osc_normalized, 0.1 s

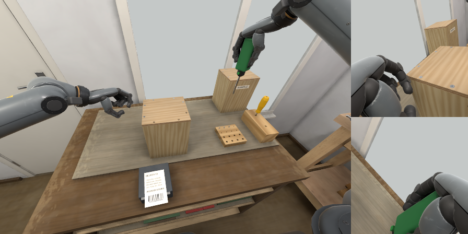R 576 -320 409, 1 1 -100, 96 29 2, 35, tips 7 20 122, 26 69 124, 6 74 124, -15 76 121. L 539 125 253, -2 -46 -89, -82 52 -25, 8, tips 17 -30 107, 25 -64 109, 6 -44 75, -13 -40 66. Base. Head -8 43. Camera 132 -12 575, 73 -10 -68, -14 -99 0

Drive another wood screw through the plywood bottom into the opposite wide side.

[-0.003, -0.039, -0.126, 0.000, 0.000, 0.000, 0.59, 0.000, 0.000, 0.000, 0.000, 0.000, 0.000, 0.000, 0.000, 0.000, 0.000, 0.000, 0.000, 0.000, 0.000, 0.000, 0.000, 0.000, 0.000, 0.84, 0.000, 0.000, 0.000, 0.000, 0.000, 0.000, 0.000, 0.000, 0.000, 0.000, 0.000, 0.000, 0.000, 0.000, 0.000, 0.000, 0.000]
